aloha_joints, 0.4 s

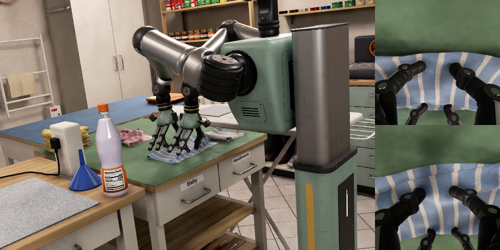R joints 110 12 -114 115 -66 3 102, 443 -20 881, 11 0 -99, 1 100 1, 30, tips 0 -25 145, 23 102 129, 0 23 146, -23 103 129. L joints 112 -5 -131 77 -54 37 -98, 550 -17 881, -12 1 -99, -1 -100 -1, 30, tips 0 25 145, 23 -102 130, 0 -23 147, -23 -103 129. Torso joints 685. Base. Camera -604 1096 1347, 67 -70 -24, -74 -67 -10
[1.960, -0.081, -2.280, 1.341, -0.942, 0.652, -1.706, 0.24, 0.000, 0.025, 0.145, 0.023, -0.102, 0.130, 0.000, -0.023, 0.147, -0.023, -0.103, 0.129, 1.913, 0.210, -1.981, 2.011, -1.148, 0.052, 1.779, 0.24, 0.000, -0.025, 0.145, 0.023, 0.102, 0.129, 0.000, 0.023, 0.146, -0.023, 0.103, 0.129, 0.685, 0.000, 0.000, 0.000]

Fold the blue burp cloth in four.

[1.951, -0.080, -2.283, 1.343, -0.937, 0.643, -1.705, 0.24, 0.000, 0.025, 0.145, 0.023, -0.103, 0.129, 0.000, -0.023, 0.147, -0.023, -0.103, 0.129, 1.905, 0.207, -1.986, 2.005, -1.145, 0.044, 1.776, 0.25, 0.000, -0.025, 0.145, 0.023, 0.102, 0.129, 0.000, 0.024, 0.146, -0.023, 0.103, 0.129, 0.685, 0.000, 0.000, 0.000]
